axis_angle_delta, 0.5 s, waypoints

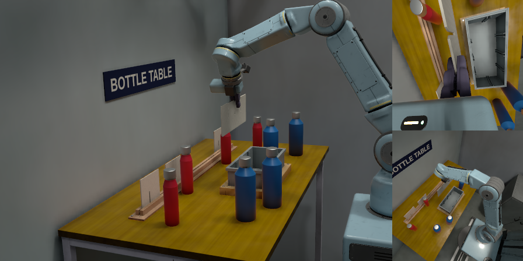R 576 -166 253, 1 -43 -90, -100 0 -1, 2. Base. Camera 79 1335 515, 39 -90 -22, -92 -39 -4

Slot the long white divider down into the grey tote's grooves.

position: -9.2 2.7 -4.9; rotation: 0.62 0.70 -0.34 0.3; gripper: 0.0
